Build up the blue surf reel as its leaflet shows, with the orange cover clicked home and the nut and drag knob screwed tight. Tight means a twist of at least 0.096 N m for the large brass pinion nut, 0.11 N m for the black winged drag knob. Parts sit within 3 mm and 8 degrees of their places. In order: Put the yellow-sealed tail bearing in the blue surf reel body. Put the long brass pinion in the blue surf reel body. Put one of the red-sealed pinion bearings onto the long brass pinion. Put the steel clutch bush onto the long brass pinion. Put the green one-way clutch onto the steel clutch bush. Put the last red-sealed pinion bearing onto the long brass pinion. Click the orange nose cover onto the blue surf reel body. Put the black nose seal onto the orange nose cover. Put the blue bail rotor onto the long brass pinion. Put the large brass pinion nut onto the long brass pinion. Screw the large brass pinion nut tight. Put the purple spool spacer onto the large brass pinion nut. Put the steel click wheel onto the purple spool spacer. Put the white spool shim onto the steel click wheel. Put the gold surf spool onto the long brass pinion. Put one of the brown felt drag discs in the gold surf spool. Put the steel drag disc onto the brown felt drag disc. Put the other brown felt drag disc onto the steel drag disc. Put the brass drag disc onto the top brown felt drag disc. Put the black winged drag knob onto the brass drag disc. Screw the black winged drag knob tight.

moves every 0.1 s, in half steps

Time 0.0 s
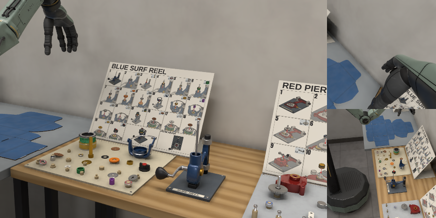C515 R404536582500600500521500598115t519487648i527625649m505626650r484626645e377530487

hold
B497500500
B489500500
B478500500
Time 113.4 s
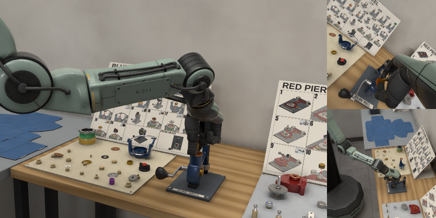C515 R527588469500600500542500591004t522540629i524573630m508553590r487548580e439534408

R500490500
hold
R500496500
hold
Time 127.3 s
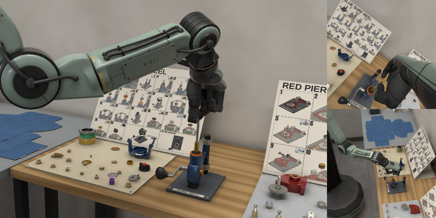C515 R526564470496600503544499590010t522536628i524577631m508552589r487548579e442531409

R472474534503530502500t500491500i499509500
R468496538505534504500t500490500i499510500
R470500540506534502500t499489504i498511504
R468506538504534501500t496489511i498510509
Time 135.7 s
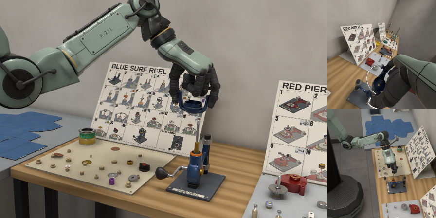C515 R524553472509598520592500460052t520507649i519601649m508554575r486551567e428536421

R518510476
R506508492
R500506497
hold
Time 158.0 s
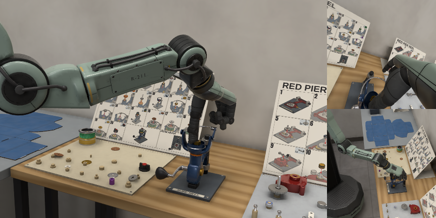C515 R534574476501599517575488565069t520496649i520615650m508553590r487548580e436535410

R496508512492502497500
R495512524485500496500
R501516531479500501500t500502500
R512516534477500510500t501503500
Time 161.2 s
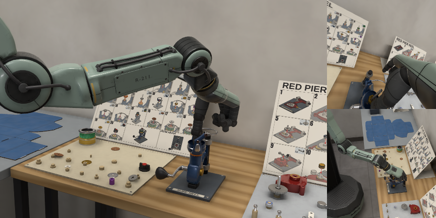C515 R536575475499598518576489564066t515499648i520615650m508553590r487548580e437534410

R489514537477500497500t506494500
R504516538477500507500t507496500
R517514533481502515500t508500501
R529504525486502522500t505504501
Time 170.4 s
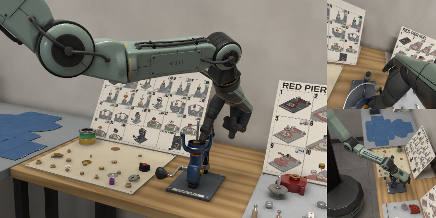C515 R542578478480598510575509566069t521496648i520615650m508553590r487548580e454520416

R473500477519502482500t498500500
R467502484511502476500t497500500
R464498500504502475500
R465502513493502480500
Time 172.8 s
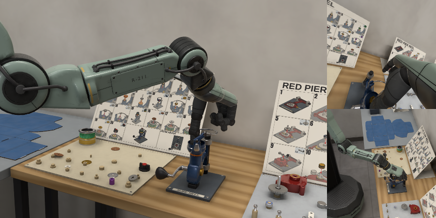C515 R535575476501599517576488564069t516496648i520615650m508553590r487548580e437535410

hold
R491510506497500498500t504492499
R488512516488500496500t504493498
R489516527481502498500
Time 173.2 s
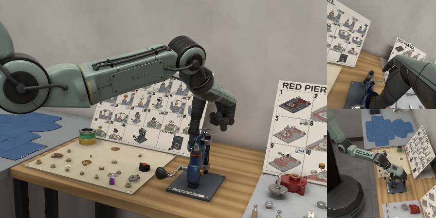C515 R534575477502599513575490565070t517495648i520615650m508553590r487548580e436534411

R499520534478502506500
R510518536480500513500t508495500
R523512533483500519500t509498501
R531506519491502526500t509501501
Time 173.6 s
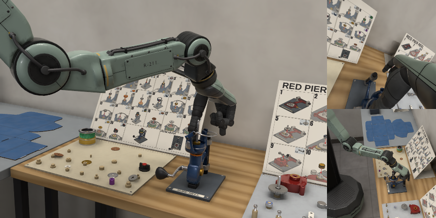C515 R535578482496600499575504566076t517488647i520615650m508553590r487548580e446526420

R534502498502502524500t506505501
R529500479509502517500t499506501
R517498468518502509500t496505501
R504498465523502500500t495504501
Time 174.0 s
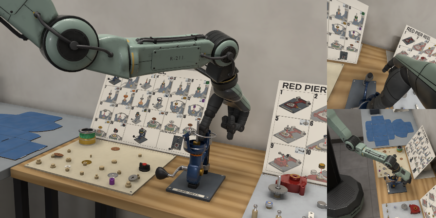C515 R542579480479598503574514566071t523494648i520615650m508553590r487548580e456517420

R493500467524504491500
R478500473522504484500t497502500
R467500480514502478500
R465500493507502475500t498501500
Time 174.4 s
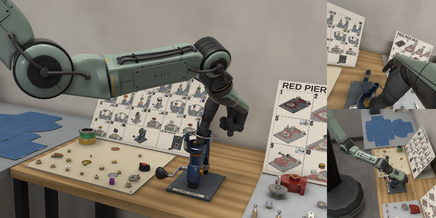C515 R539576475489598518576496565066t519499649i520615650m508553590r487548580e445529411

R465502506500502477500
R471504511497500485500t501496499
R486508509498500493500t503495499
Rt504496500
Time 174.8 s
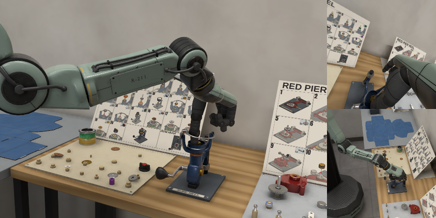C515 R535575476500599517576489564066t516499648i520615650m508553590r487548580e437535409

Rt505496500
hold
R494508501t505497500
Rt505497500
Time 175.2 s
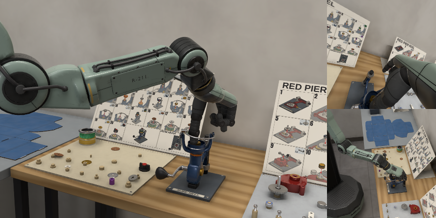C515 R535575476500599517576489565068t517497648i520615650m508553590r487548580e437535410

Rt505497500
R496504502
R496490502t506497500
R494468501t503501500i500497500
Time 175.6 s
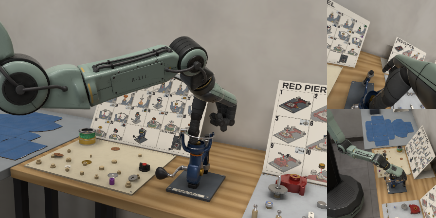C515 R535575476500599517576489565068t519497649i520615650m508553590r487548580e436535410

R496442499t500506500i500493500
R497432498t497511500i500491500
R498442499t498512500i500490500
R500462500t499511500i500489500
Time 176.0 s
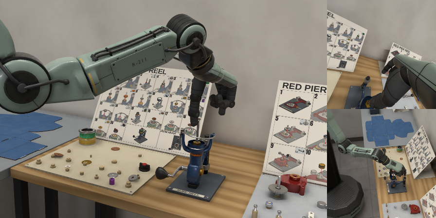C515 R533562476501599517576488564056t520504649i520606650m508553590r487548580e438534410

R502482501500498500500t500498500i500489500
R500496500500496500500t500495500i500489500
R498502499500492500500i500489500
R497500498497490500500i500489500
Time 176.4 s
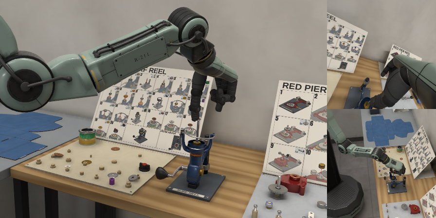C515 R534560476501599517574488567049t520504649i520592650m508553590r487548580e439533410

R497500498497486500500i500489500
R497500498498482499500i501489500
R496500495498480499500i501489500
R496500495497478500500i501489500
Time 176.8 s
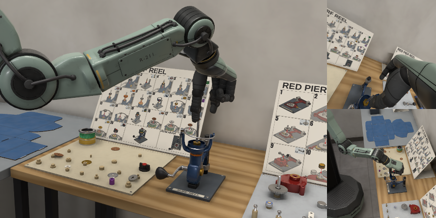C515 R533560475499599515564489576043t520503649i521578650m508553590r487548580e441532410

R494502495497476500500t499503500i500496500
R494502495497474500500t500515500i501491497m500500498r500500498
R494500495497472500500t500502500i500498500m499500500r500500499
R494500495497472500500t500502500i500497501
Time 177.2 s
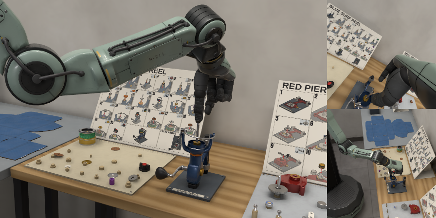C515 R531560474497599512548491587030t520512649i522569649m508553589r487548579e445529409

R495502494497470500500t500501500m500500501r500500501
R495500494497468500500t500507500
R492500494497468500500t500510500
R494500495497470500500t500511500
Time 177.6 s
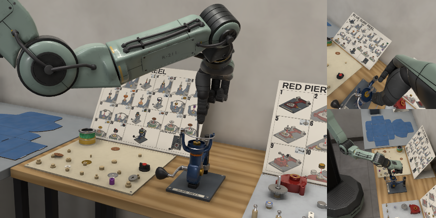C515 R530560472495599509525492597026t520515649i521569651m508553590r487548580e451525410

R494502495496470502500t500512500
R494500495497472500500t500512500
R494500495497472500500t500512500
R494500495497474500500t500511500
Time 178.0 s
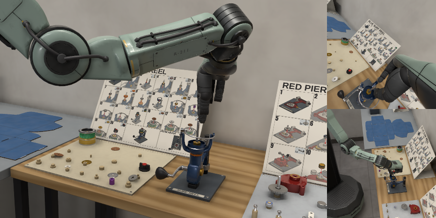C515 R528561471493600505503495600012t520530649i521569651m508553590r487548580e456520411

R495500496497476500500t500511500
R494502495497478500500t500508500
R495500496497482500500t501513496i502487495m500500498r500500498
R494500498497484500500t500501500i500499500m500499500r500500499
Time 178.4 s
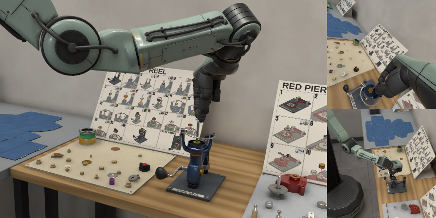C515 R527561470492600503487497599001t520540649i522569650m508553590r487548580e460516412

R497500498498486499500t500502500r500500501
R498500499498490499500t500506499i501496499m500500499r500500499
R498500499499494502500t500501500i500503500m500500499r500500501
R500500500499496502500m500500501
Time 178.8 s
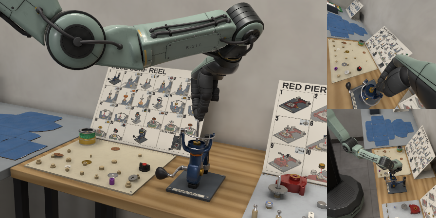C515 R526561469492600500478498597000t520546648i523563649m508552588r487548579e461514413

Rt499498501
Rm500500501
hold
hold
R498516499
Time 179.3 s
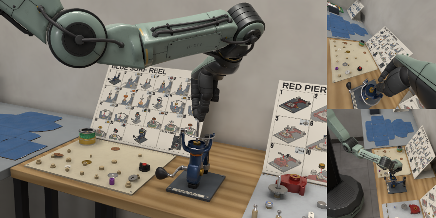C515 R526561469492600500477498597000t519544649i522569650m508552590r487548580e462513414

R498534499501500498500
R500548500
R500556500
R500552500
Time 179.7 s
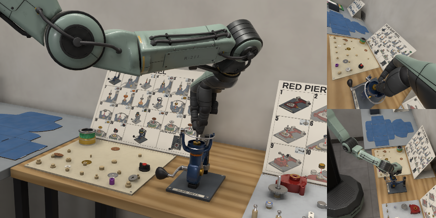C515 R526571469493600500477498597000t519544649i522569650m508552590r487548580e461514413

R500542500
R500530500
R500524500
R500524500
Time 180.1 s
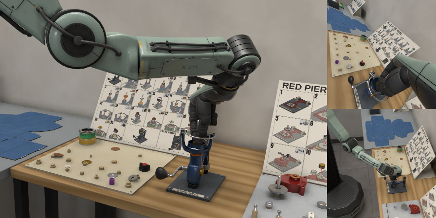C515 R526577469493600501477498597000t519544649i522569650m508552590r487548580e462513413

R499532502499502502500
R499532502499514502500t501501500
R497530500499526502500t501507498i500494498m500500498r500500499
R496530499499532502500m500500497r500500497
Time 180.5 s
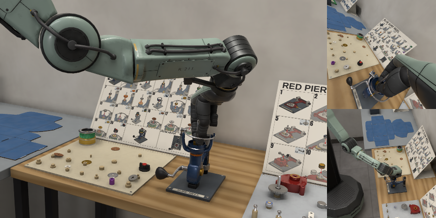C515 R527577469493600501487498599000t519542649i522569650m508552589r487548580e459517412

R497530500499532502500m500500496r500500496
R497530500499530502500m500500497
R497530500499528502500r500501498
R497530500499528502500
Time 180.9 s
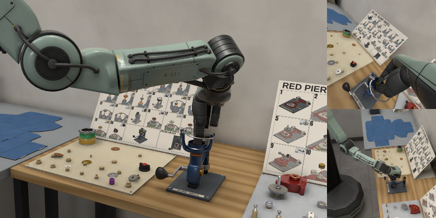C515 R527577469494600503510498599000t519542649i522568649m508552585r487549576e452524410

R497530500499528502500
R497530500499528502500
R497530500499530502500
R497530500499530502500
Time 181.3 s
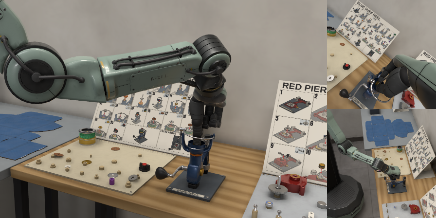C515 R527577469495600504528497596000t519542649i522567649m508552585r487549575e445530408

R497530500499528502500
R497530500499528502500
R497530500499528502500
R497530500499528502500
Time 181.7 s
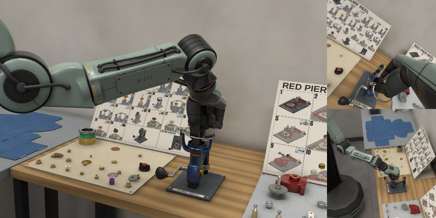C515 R527577469496600506549497587000t519542649i522567649m508552585r487549575e439534408

R497530500499528502500
R497530500499528502500
R497530500499528502500
R497530500499528502500
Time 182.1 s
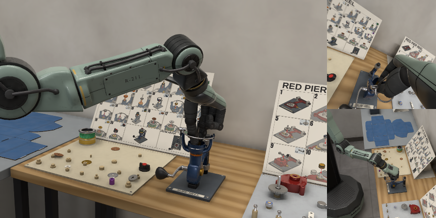C515 R527577469497600507568497573000t518542649i522567649m508552585r487549575e434537407

R497530500498528503500
R497530500498528503500
R499530502499528502500
R497530500499528502500
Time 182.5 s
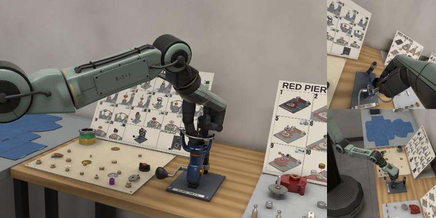C515 R527577469498600508580497559000t518542649i522567649m508552585r487549575e430539408

R497530500499528502500
R499530502499530502500
R497530500498530503500
R497530500498528503500
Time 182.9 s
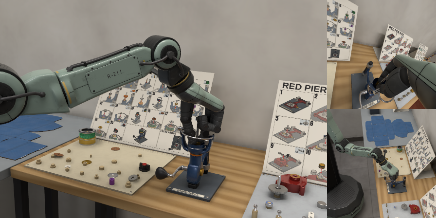C515 R526577469500600508593497538000t518542648i522567649m508552585r487549575e427540409

R499530502499528502500
R497530500499528502500
R497530500498528503500
R499530502498528503500
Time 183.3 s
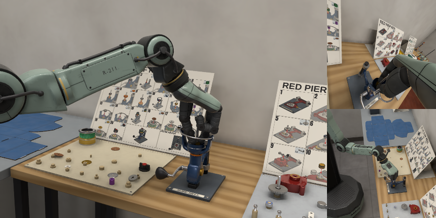C515 R526577469502600508598497518000t516542648i522567649m508552585r487549575e425540411

R497530500499528502500
R497530500497528500500
R496530502496530502500t504509498i500497499m500500499
R496530502498530503500t505510498i501496499
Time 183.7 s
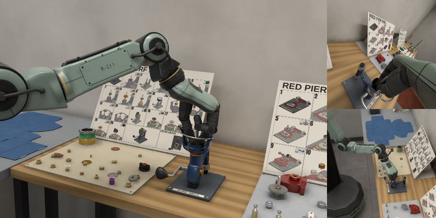C515 R526577469503600508600497500000t515543648i522565648m508552585r487549575e425539414

R498530503498528503500
R498530503496528502500t506511498i501495499m500500498r500500498
R496530502496526502500t506510497i501494498
R499532502497516500500t506510497i501493497m500500498r500500498
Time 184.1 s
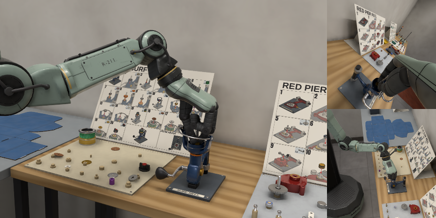C515 R526577469504600507597497477000t514547647i523565649m508552583r487549574e426538417

R499532502t507511497i501492497m500501497r500501498
Rt507512497i501491497m500500497r500501497
Rt507512497i501490497m500500496r500501497
R499532502498504503500t507511497i501491497m500500497r500501497
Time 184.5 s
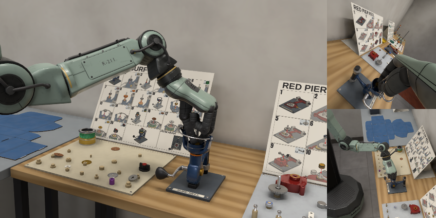C515 R526577469505600507597497475000t514548647i523564649m508553580r487550571e426538418

R499532502498512503500t507509498i501494498m500501497r500501497
R496532502499520502500t507506499i500497499m500501498
R496532502499526502500t507503500i500499500
R498532503498526503500t507501500i499501500m500500501r500500501
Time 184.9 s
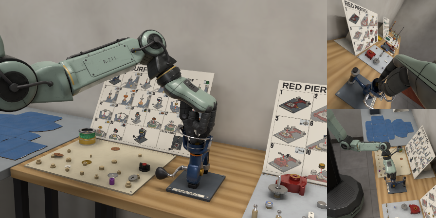C515 R526577469506600507593497462000t513548647i523563649m508554577r487551568e427536420

R496532502498526503500t507500501i499502501m500499502r500499502
R496532502498526503500t507499501i499503501m500499504r500499504
R496532502498526503500t507500501m500499504r500498504
R496532502498524503500m500500504
